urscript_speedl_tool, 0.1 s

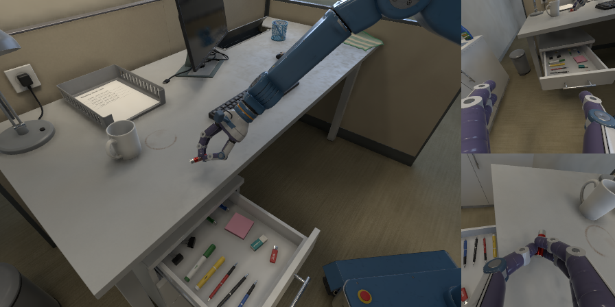R -72 483 522, -68 68 -26, -55 -24 80, 0, tips 0 -9 144, 12 3 144, -12 14 147. L 218 495 -9, -74 49 47, 63 24 74, 126, tips 0 75 145, 12 -74 147, -12 -74 147. Camera 1294, 0 68 74, 100 0 0

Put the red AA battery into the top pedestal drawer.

speedl(in_tool([0.033, -0.216, -0.013, 0.24, -0.11, 0.00]), a=5) # right
rq_move(255) # right
set_thumb([0.000, 0.013, -0.010]) # right
set_index([0.000, -0.014, -0.011]) # right
set_middle([0.000, -0.020, -0.010]) # right
speedl(in_tool([0.000, 0.000, 0.000, 0.00, 0.00, 0.00]), a=5) # left
rq_move(0) # left
set_thumb([0.000, 0.000, 0.000]) # left
set_index([0.000, 0.000, 0.000]) # left
set_middle([0.000, 0.000, 0.000]) # left
